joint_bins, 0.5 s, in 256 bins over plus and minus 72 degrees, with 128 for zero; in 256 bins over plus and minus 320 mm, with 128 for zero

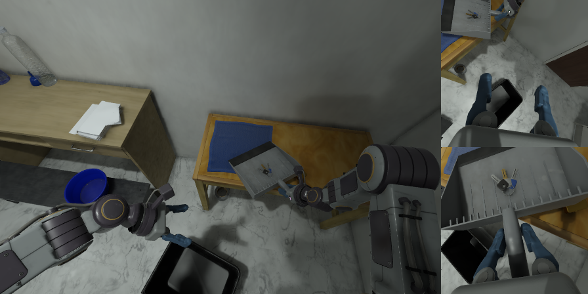R joints 114 26 -19 111 -30 23 135, 383 -345 728, 53 9 -84, 17 -99 0, 21. L joints 133 27 33 113 -6 -39 102, 336 38 936, -22 -69 -69, -97 10 21, 72. Torso joints 401. Base. Camera 226 -22 1430, 51 -17 -84, -32 -95 0

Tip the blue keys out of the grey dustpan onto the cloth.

141 112 130 122 148 95 152 0 128 128 128 128 128 128 128 255 128 128 128 128
